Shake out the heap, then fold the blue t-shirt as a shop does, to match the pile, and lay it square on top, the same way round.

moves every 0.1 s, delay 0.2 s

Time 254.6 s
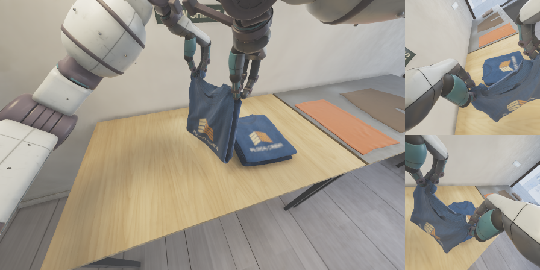C545 R531544346499600498555502584000t523552652i530572655m506566652e627485299 L494543384499600499427498432000t522449652i530429654m506430653e395552319 E495545

R541496504501489500500 L522497484501489500500
R538497505501489500500 L520498486500489499500
R535498505501489499500e534531470 L519498488500489499500
R533499504501489499500e530532472 L520498487501489499500
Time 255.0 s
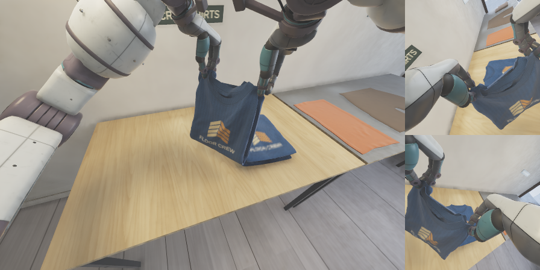C545 R548542348499600499539501592000t523552652i530572655m506566652e645495285 L504542378500600499439499421000t522449651i530429654m506430653e398550321 E495545

R532499504501490500500 L520499486501489500500
R530499503501490501500 L519499486500490500500e513491506
R528499503501490500500e520525473 L520499487500490500500
R527500504500490500500e516526477 L519500488500490500500
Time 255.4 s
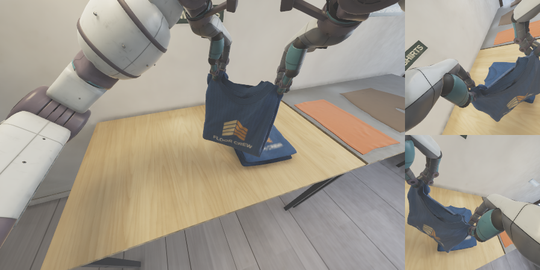C545 R560542350500600500526500597000t523552652i530572655m506566652e656508273 L511542373500600500451501413000t522449651i530429654m506430653e404548324 E495545

R526501504500490500500 L520500488500491500500
R526500504501491500500 L520501488500491500500e515484506
R525499504501491500500 L520500487500491500500e511474505
R524499503500491501500 L519499487500491500500e510470504
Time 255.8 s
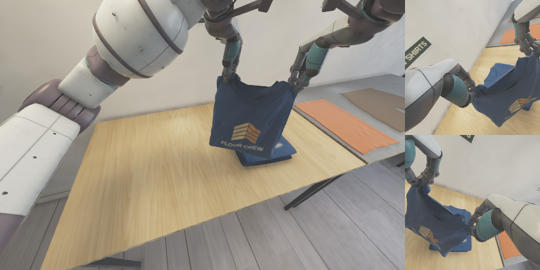C545 R573542351500600500509500600000t523552652i530572655m506566652e662517262 L521542366500600500467501406000t521449651i530429654m506430653e411543326 E495545

R522500502500492501500 L519500487500492500500e511470503
R521501503500492500500 L520501488500492500500e513470503
R521502504500492500500 L519502489499492500500e512470502
R521501504500493500500 L518501490499493500500e513470501
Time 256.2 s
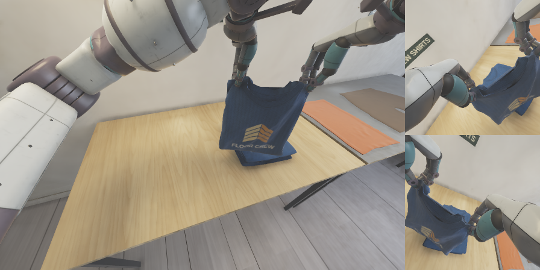C545 R582543353500600500498500600000t523552652i530572655m506566652e666523254 L529542362500600501478501403000t521449651i530429654m506430653e416531328 E495545

R519500503501493500500 L518499490500493500500e513469500
R518501502500493500500 L517501489500493500500e513469499
R517501502500494500500 L516501489500494500500e513469498
R516501503500494500500 L516501490500494500500e514472498
